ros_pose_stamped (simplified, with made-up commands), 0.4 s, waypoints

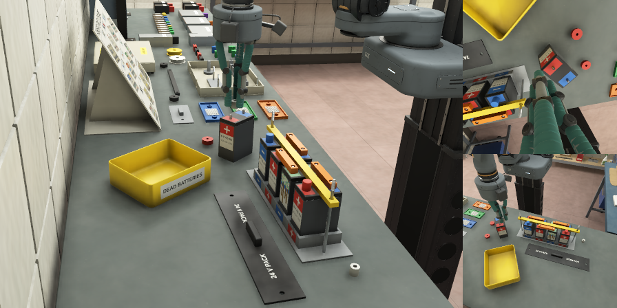R 534 130 157, -1 0 -100, 55 -84 -1, 14. Camera 779 1178 561, -20 -87 -45, -98 21 4
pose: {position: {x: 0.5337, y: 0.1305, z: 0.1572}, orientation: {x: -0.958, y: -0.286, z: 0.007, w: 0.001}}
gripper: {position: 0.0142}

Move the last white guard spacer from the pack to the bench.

pose: {position: {x: 0.5947, y: 0.0848, z: 0.0991}, orientation: {x: -0.958, y: -0.286, z: 0.001, w: -0.001}}
gripper: {position: 0.0093}
